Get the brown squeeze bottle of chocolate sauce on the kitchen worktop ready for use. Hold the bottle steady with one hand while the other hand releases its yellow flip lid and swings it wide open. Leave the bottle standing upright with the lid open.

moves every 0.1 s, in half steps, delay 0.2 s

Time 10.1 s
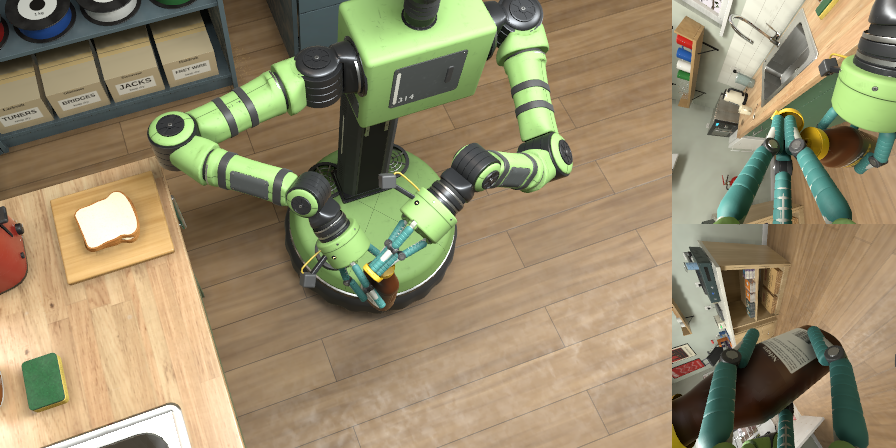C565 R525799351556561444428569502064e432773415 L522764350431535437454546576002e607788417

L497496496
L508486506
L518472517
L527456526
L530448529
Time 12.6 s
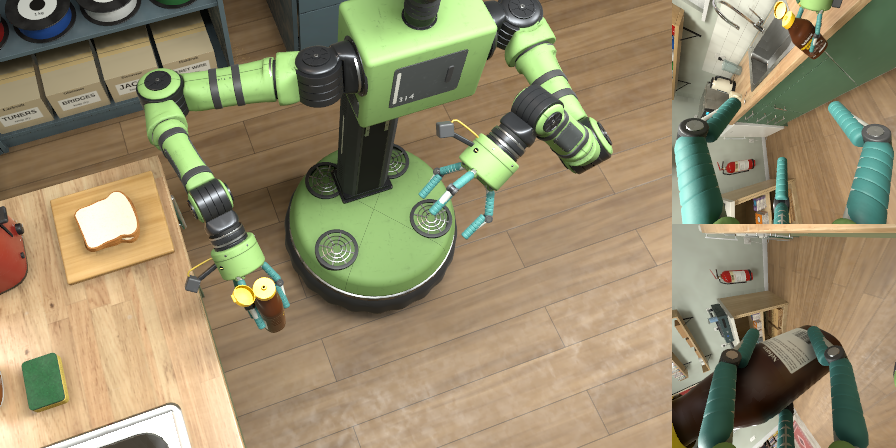C565 R471800341540560431431569521064e422779443 L548753370436550441459543581102e624780420

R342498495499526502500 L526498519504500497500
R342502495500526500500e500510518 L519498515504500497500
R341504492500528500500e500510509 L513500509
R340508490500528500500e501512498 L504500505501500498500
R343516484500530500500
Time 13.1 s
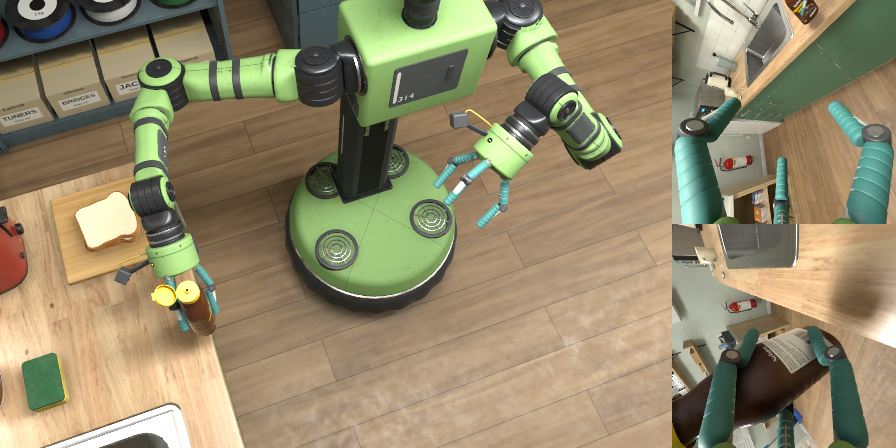C565 R438801340527560425435569532064e421780451 L554753374437553443460542582102e629779422

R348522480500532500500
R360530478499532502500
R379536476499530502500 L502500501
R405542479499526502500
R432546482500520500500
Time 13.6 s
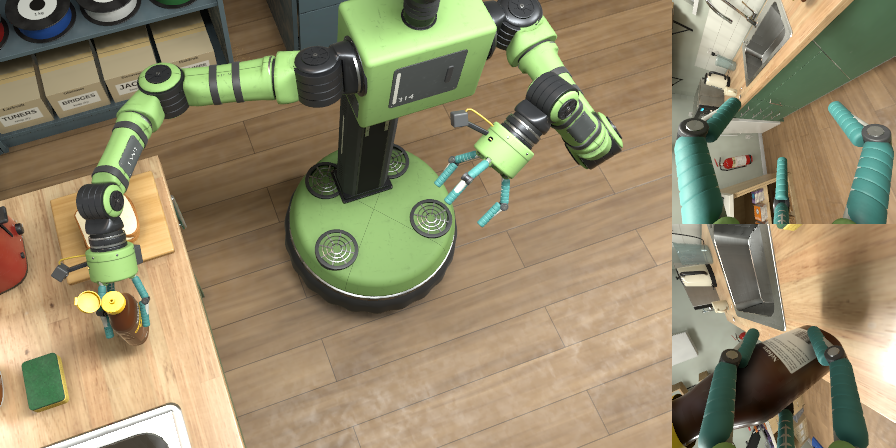C565 R407805336511560421444569545064e421781448 L554753375438553442460542582102e629779422

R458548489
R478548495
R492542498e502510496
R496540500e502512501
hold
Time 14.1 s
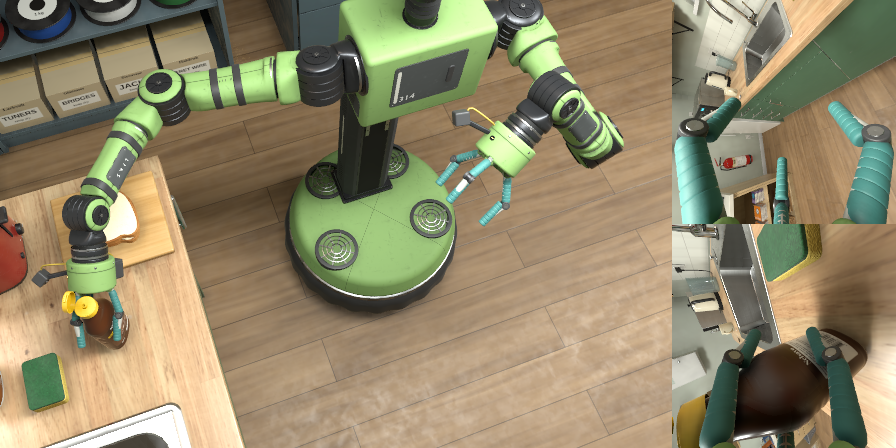C565 R396812333503559419449570550060e422780443 L555753375438553442460542582102e629779422

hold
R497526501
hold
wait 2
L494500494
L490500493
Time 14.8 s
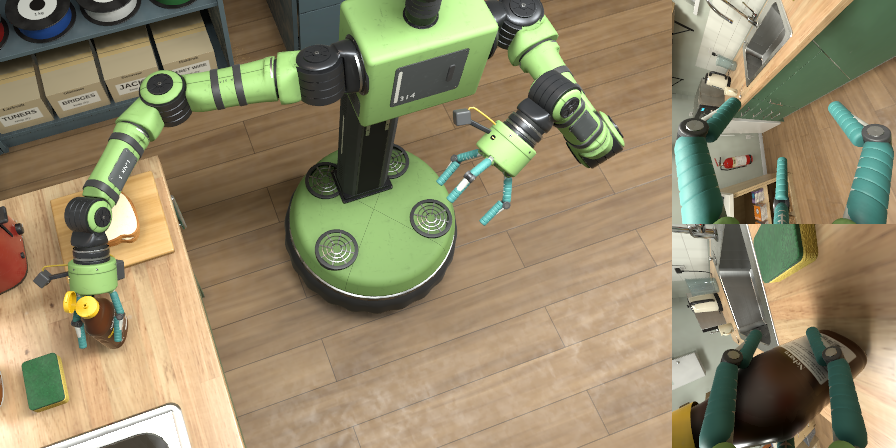C565 R396813333502559419449570550060e422782443 L555753375438553442460542582102e629779422

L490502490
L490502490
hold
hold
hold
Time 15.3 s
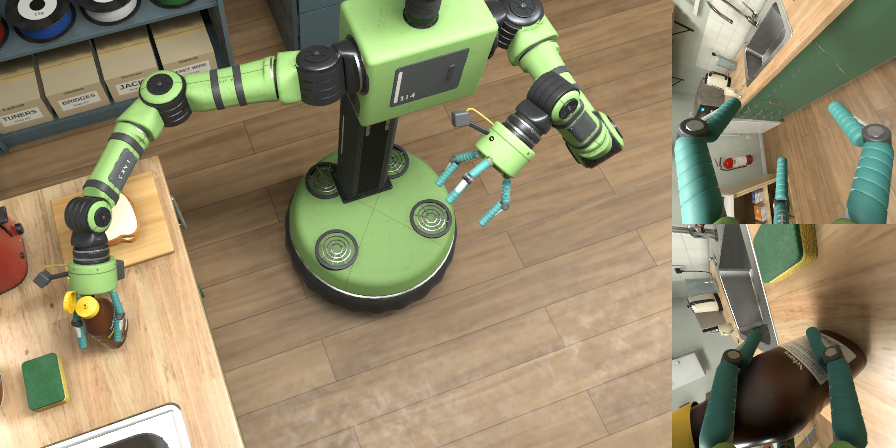C565 R396813333502559419449570550060e422782443 L555753375438553442460542582102e628779422

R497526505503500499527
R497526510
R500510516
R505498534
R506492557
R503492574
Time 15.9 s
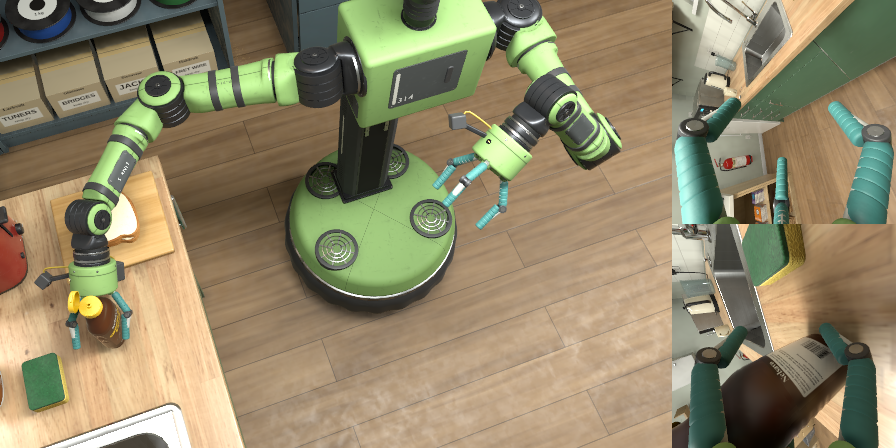C565 R395817334502560420449570551088e422782445 L553753374438553443460542582102e628779422

R499488590
R499480599500498500514e507514594
R500464602e510510592
R501448596e513506582
R500440581
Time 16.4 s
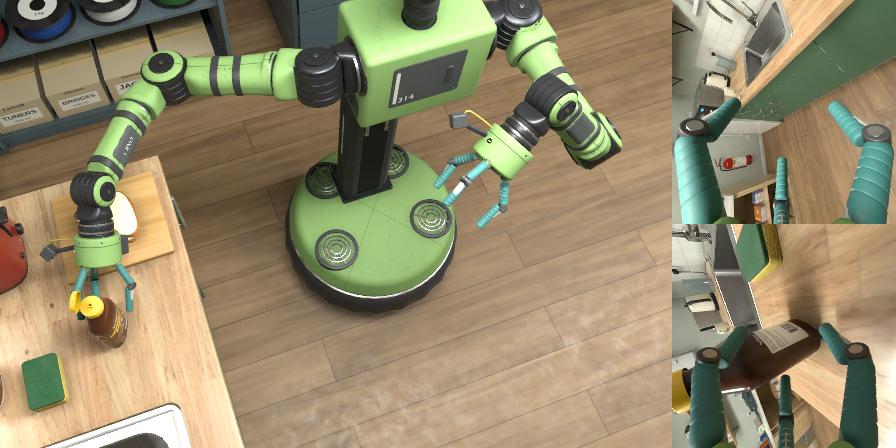C565 R395815349502560420449570551091e421783460 L554753374438553443460542582102e628779422

R499440565
R498450546
R498460533
R500476518500500500500
R500488509
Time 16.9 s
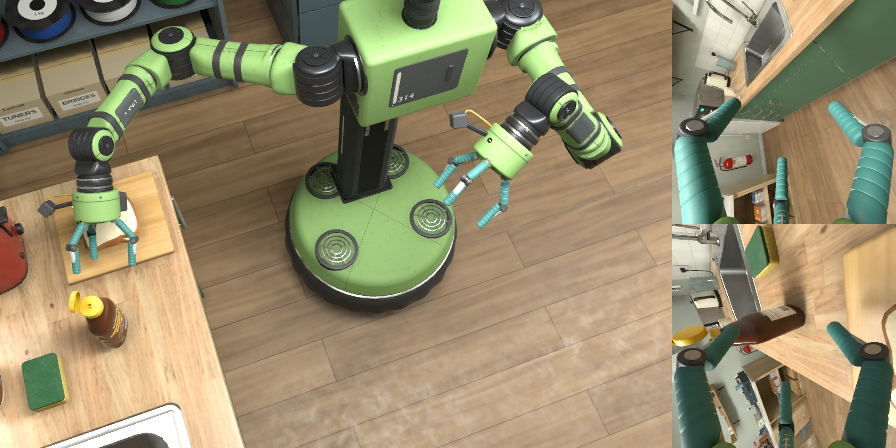C565 R395803366502560420449570550102e424783473 L554753374438553443460542582102e628779422

hold
hold
hold
R500508482
R501518464500502500500
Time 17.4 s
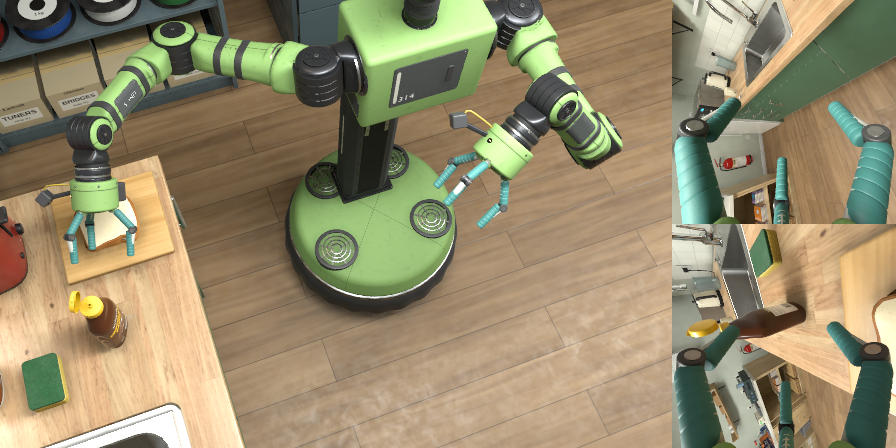C565 R395800368502560420449569550102e424782475 L554753374438553443460542582102e628779422

R503530438502504501500
R505538423e486498441
R506542412502504501500e487502430
R504544412500504500500
R504542416
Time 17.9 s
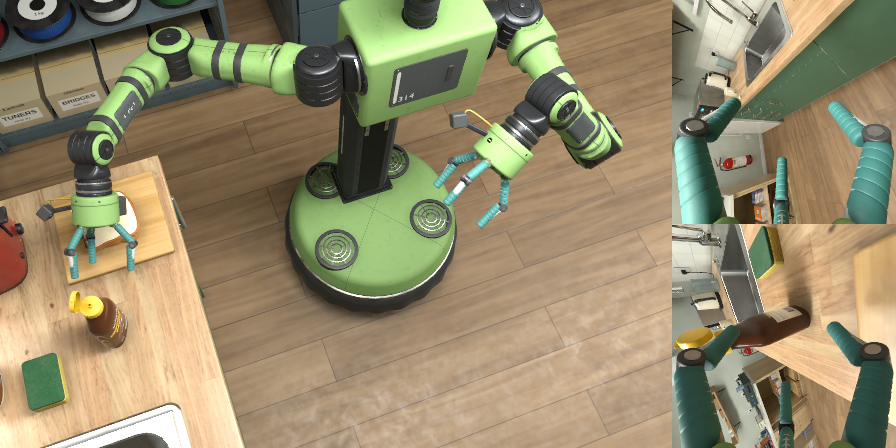C565 R395804360501560420449569551102e423781469 L554753374438553442460542582102e628779422

R503542422500502500493
R503536436
R501532446500502500482
R499524463
R500516475
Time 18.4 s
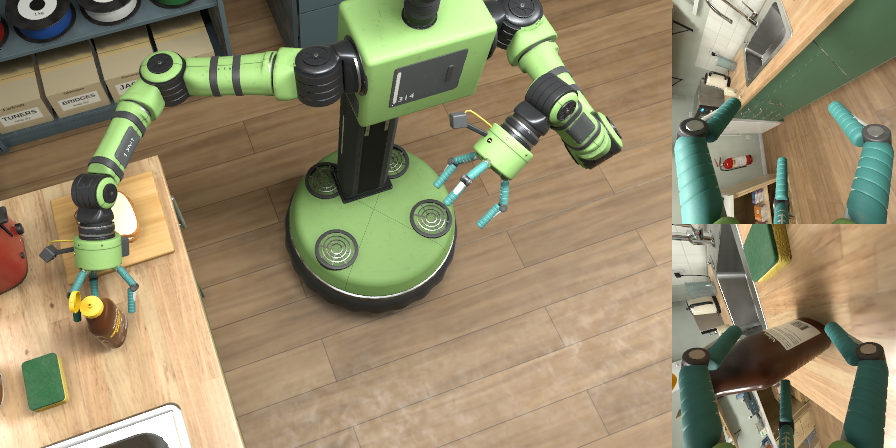C565 R396813344500560420450569552095e421781454 L554753374438553442460542582102e628779422

R500508487
hold
hold
R499502502500500500475
hold
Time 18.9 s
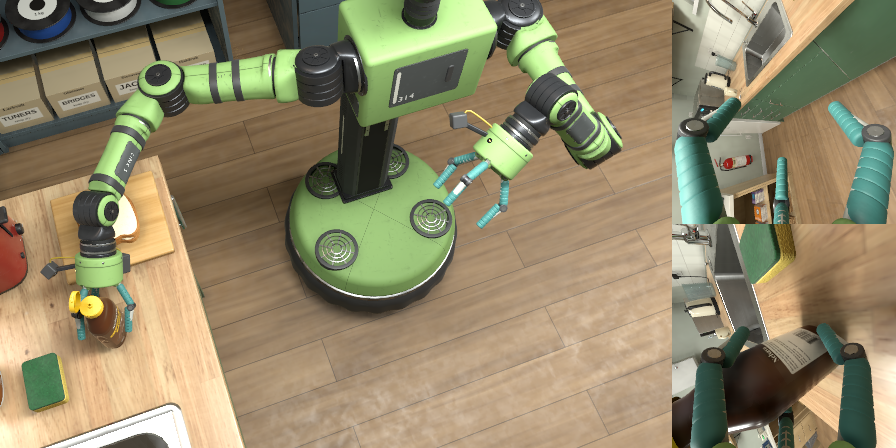C565 R396816338499560420451569553084e421781449 L554753374438553442460542582102e628779422

hold
R500500500
hold
hold
R500500500500500500493
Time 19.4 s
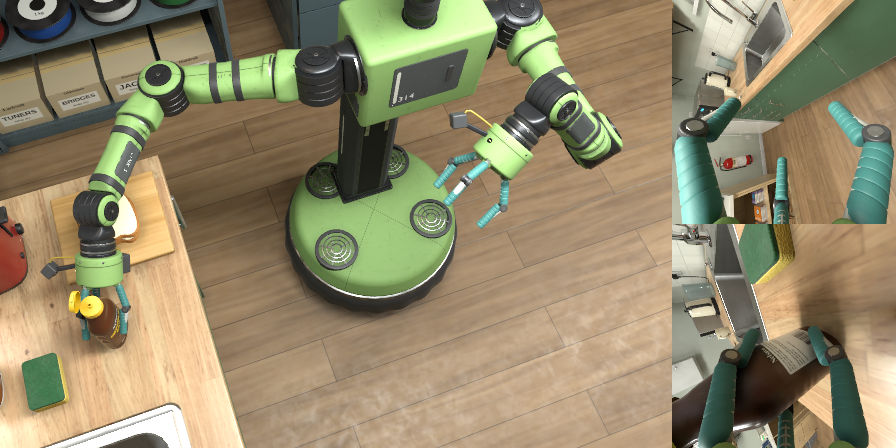C565 R396816338499560420451569553064e421781449 L554753374438553442460542582102e628779422

R500500500500500500504
hold
hold
hold
hold
